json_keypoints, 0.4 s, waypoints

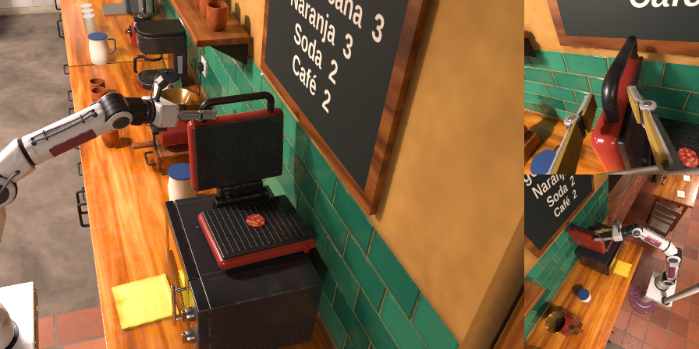R 702 137 609, 89 33 -30, 38 -91 15, 49. Camera 375 -1159 1395, 30 74 -60, 94 -32 7
{"arm": {"points": [594.8, 98.0, 645.7, 688.8, 169.0, 604.1, 715.5, 105.8, 614.3]}}

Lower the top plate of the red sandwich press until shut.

{"arm": {"points": [593.3, 73.2, 645.6, 696.6, 127.2, 611.4, 709.0, 92.1, 613.8]}}
